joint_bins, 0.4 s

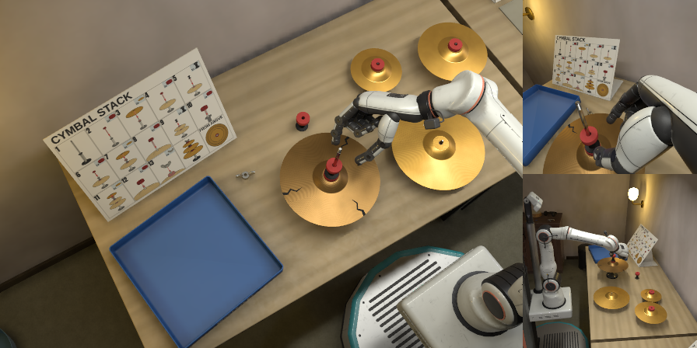R joints 8 -9 111 33 69 -47, 543 144 223, -13 60 -79, 98 22 0, 29, tips 21 31 176, 22 102 178, 9 62 106, -14 57 94, -30 56 85. Torso joints 341. Camera 253 585 1335, 29 -20 -94, -55 -83 0

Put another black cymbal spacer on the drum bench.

115 127 147 144 104 128 55 128 128 128 128 128 128 128 128 128 128 128 128 128 128 128 128
